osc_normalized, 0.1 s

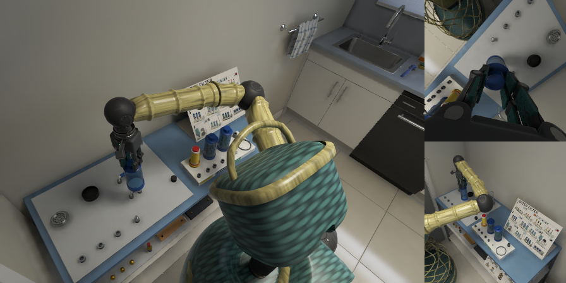R 556 150 285, 1 0 -100, 70 72 1, 35. Camera -1 203 986, 56 -39 -73, -46 -88 11

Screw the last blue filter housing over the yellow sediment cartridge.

[0.029, -0.120, 0.023, 0.000, 0.001, 0.111, 0.62]
